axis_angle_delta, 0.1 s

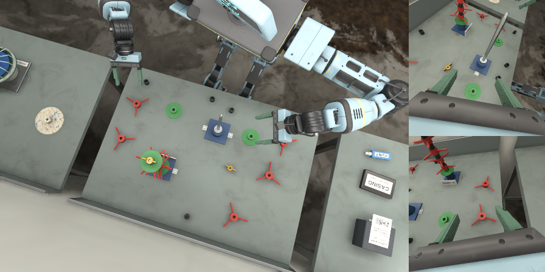R 484 -286 971, 62 34 -70, 48 -88 0, 81. L 387 261 1009, 35 -61 -71, -87 -50 0, 86. Camera 686 201 1960, -18 -11 -98, -53 85 0

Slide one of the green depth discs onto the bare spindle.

right position: -0.5 -0.3 -3.6; rotation: -0.44 0.55 -0.71 0.1; gripper: 5.8
left position: -1.1 1.6 -4.6; rotation: -0.10 -0.06 0.99 0.1; gripper: 5.3
